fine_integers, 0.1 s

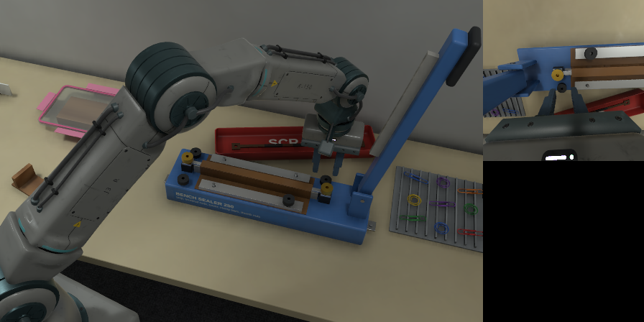R 592 -305 119, 0 -1 -100, -24 97 -1, 30. Base. Camera -138 -466 951, 60 29 -75, 45 -89 2
59206,-30510,11851,-3845,31161,-134,2957,0,0,0

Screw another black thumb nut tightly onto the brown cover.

59826,-30867,11737,-8686,30222,-222,2957,-2,0,0
